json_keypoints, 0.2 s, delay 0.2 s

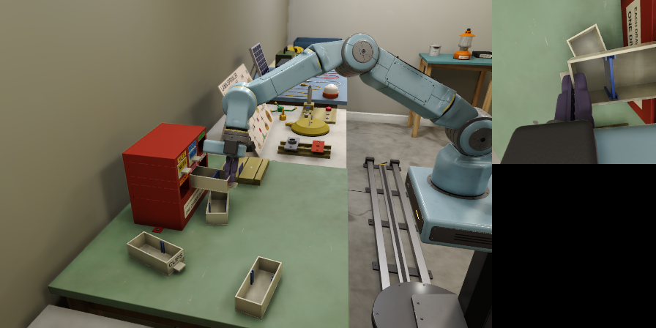R 685 300 110, 4 43 -90, 100 -2 4, 1. Base. Camera 449 1073 552, 22 -87 -45, -97 -24 -1
{"arm": {"points": [679.8, 249.2, 218.8, 674.2, 300.6, 110.0, 695.6, 300.2, 110.8]}, "base": [0.0, 0.0, 0.000]}

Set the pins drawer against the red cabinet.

{"arm": {"points": [690.7, 247.9, 220.0, 675.9, 299.1, 110.9, 712.4, 298.9, 112.0]}, "base": [0.0, 0.2, 0.000]}
